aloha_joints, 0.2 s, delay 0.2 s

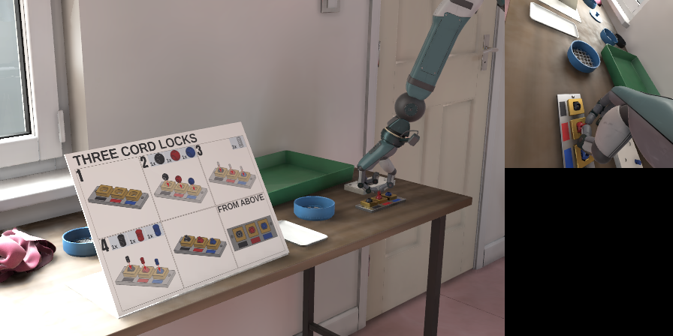R joints -2 42 117 -5 -3, 544 30 28, -20 -3 -98, 98 7 -20, 0, tips 18 34 107, 19 53 108, 7 43 70. Torso joints 605. Base. Camera 551 1752 563, 18 -95 -27, -98 -18 0
[-0.034, 0.738, 2.045, -0.086, -0.046, 0.00, 0.018, 0.034, 0.107, 0.019, 0.053, 0.108, 0.007, 0.043, 0.070, 0.605, 0.000, 0.000, 0.000]

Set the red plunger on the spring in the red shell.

[-0.034, 0.741, 2.060, -0.134, -0.050, 0.00, 0.018, 0.035, 0.105, 0.019, 0.052, 0.107, 0.007, 0.043, 0.071, 0.605, 0.000, 0.000, -0.001]
